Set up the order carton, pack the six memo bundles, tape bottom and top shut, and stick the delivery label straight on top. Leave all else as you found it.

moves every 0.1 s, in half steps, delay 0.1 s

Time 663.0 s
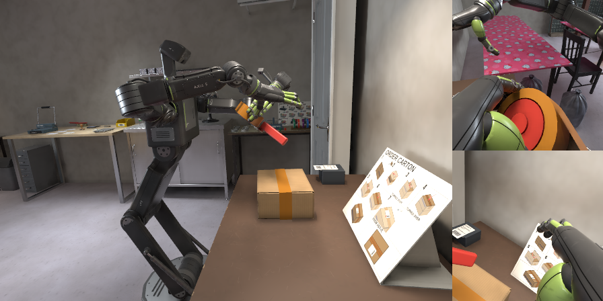C513 R541521482518588544596475512096t516464606i521629608m504630608r488631604l469625584e437500442 L525525540436577501518514597096t517513623i520391623m504395625r487398622l472401605e528524621

L475510490492522471500
L475510492490524470500t496466502i498533506m503520501
L475512492490524472500
L473514492490524472500
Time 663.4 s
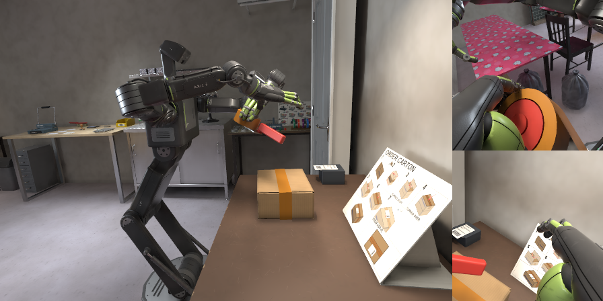C513 R541521482518588544596475512096t516464606i521629608m504630608r488631604l469625584e437500442 L520529537455589506538514591096t516511623i520391623m504396625r487398623l472401605e528522618

L473514490490524470500
L473512492490522470500
L475512492490522472500
L475512492492524473500
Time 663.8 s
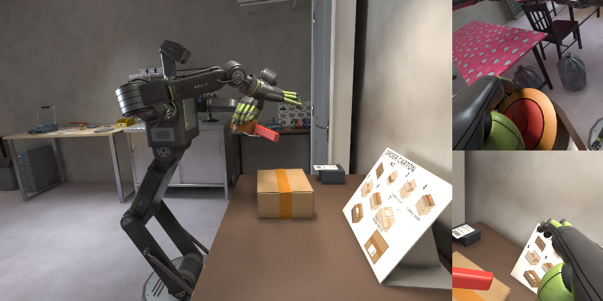C513 R541521482518588544596475512096t516464606i521629608m504630608r488631604l469625584e437500442 L516532535474596505555510583096t515512622i521391623m504395626r487398623l472401605e528522616

L473512492492524473500
L475512494491522475500
L484506498494512483500
L494498501497504494500
